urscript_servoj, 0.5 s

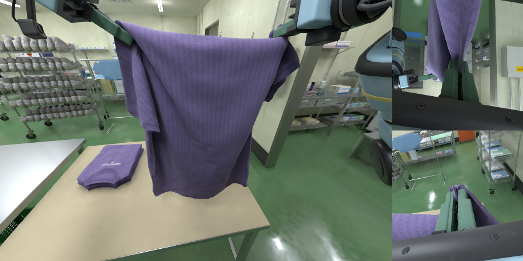R joints 101 31 -29 113 -136 98 37, 496 -199 1498, 96 20 -20, 21 -98 1, 5. L joints 155 41 -113 76 -24 67 134, 476 151 1488, 29 -77 -57, 96 23 17, 3. Torso joints 507. Base. Head 0 30. Camera 117 0 1457, 87 0 -50, 0 -100 0
servoj([1.7679, 0.5481, -0.5144, 1.9678, -2.3674, 1.7144, 0.6375]) # right
rq_move(244) # right
servoj([2.7068, 0.7118, -1.9698, 1.3330, -0.4118, 1.1710, 2.3367]) # left
rq_move(249) # left
set_torso([0.507])
set_base([0.000, 0.000, 0.0000])
set_head([-0.0023, 0.5252])

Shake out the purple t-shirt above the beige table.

servoj([1.7684, 0.5455, -0.5158, 1.9667, -2.3686, 1.7138, 0.6384]) # right
rq_move(255) # right
servoj([2.7057, 0.7142, -1.9699, 1.3320, -0.4117, 1.1724, 2.3347]) # left
rq_move(255) # left
set_base([-0.022, -0.081, 0.0794])
set_head([-0.0044, 0.5253])
